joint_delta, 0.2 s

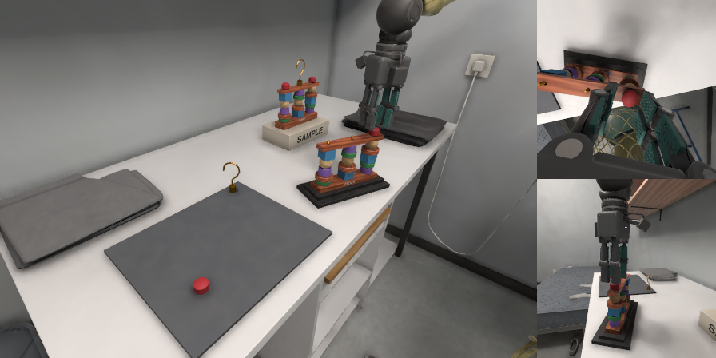R joints 144 58 30 128 -75 -67 96, 561 -318 965, 0 1 -100, -68 -74 0, 37. Torso joints 611. Camera 457 412 1204, 41 -75 -52, -87 -49 1

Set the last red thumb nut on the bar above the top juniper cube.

R484453533491530511522500 T501
